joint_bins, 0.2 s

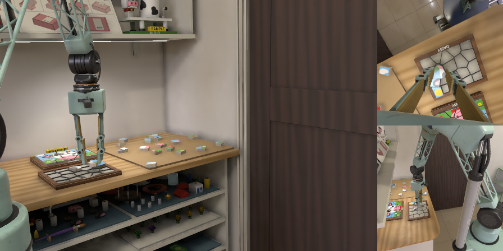R joints -40 31 124 1 25 -17, 496 393 67, 0 0 -100, -83 55 1, 40. Torso joints 7. Base. Camera -90 -884 425, 62 76 -18, 77 -64 -3

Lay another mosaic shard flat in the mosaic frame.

128 129 128 128 126 128 44 128 128 128 128
